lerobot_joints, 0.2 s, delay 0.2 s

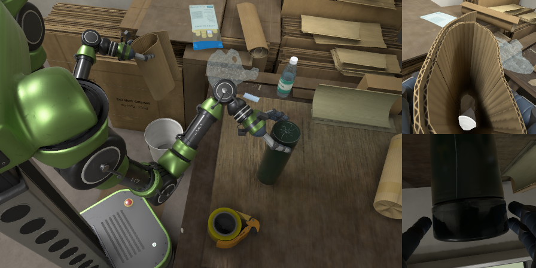R joints -13 15 107 -73 -104 -46, 628 -299 1008, 70 -54 -46, 62 79 2, 100, tips 0 -59 145, 12 59 147, -12 58 147. L joints 46 -6 115 68 -92 38, 515 407 914, 88 8 -47, 9 -100 -1, 63, tips 0 40 145, 12 -40 146, -12 -39 147. Torso joints 580. Camera 78 -581 1781, 35 46 -82, 81 -59 2
{"right_j1.pos": -12.7, "right_j2.pos": 14.6, "right_j3.pos": 106.6, "right_j4.pos": -73.1, "right_j5.pos": -104.2, "right_j6.pos": -46.1, "right_grip.pos": 79, "right_thumb_x.pos": 0.0, "right_thumb_y.pos": -58.6, "right_thumb_z.pos": 145.2, "right_index_x.pos": 11.5, "right_index_y.pos": 58.6, "right_index_z.pos": 146.8, "right_middle_x.pos": -11.5, "right_middle_y.pos": 57.9, "right_middle_z.pos": 146.8, "left_j1.pos": 46.0, "left_j2.pos": -6.4, "left_j3.pos": 115.1, "left_j4.pos": 68.2, "left_j5.pos": -91.6, "left_j6.pos": 37.7, "left_grip.pos": 50, "left_thumb_x.pos": 0.0, "left_thumb_y.pos": 40.2, "left_thumb_z.pos": 145.2, "left_index_x.pos": 11.5, "left_index_y.pos": -39.6, "left_index_z.pos": 146.2, "left_middle_x.pos": -11.5, "left_middle_y.pos": -39.4, "left_middle_z.pos": 146.6, "t1.pos": 579.6}

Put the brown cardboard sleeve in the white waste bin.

{"right_j1.pos": -13.3, "right_j2.pos": 14.3, "right_j3.pos": 107.4, "right_j4.pos": -73.5, "right_j5.pos": -104.8, "right_j6.pos": -46.5, "right_grip.pos": 97, "right_thumb_x.pos": 0.0, "right_thumb_y.pos": -70.9, "right_thumb_z.pos": 145.7, "right_index_x.pos": 11.5, "right_index_y.pos": 69.6, "right_index_z.pos": 146.8, "right_middle_x.pos": -11.5, "right_middle_y.pos": 70.0, "right_middle_z.pos": 146.8, "left_j1.pos": 45.9, "left_j2.pos": -6.0, "left_j3.pos": 114.9, "left_j4.pos": 67.5, "left_j5.pos": -92.1, "left_j6.pos": 38.6, "left_grip.pos": 38, "left_thumb_x.pos": 0.0, "left_thumb_y.pos": 35.1, "left_thumb_z.pos": 145.0, "left_index_x.pos": 11.5, "left_index_y.pos": -33.6, "left_index_z.pos": 145.5, "left_middle_x.pos": -11.5, "left_middle_y.pos": -35.2, "left_middle_z.pos": 146.4, "t1.pos": 579.6}
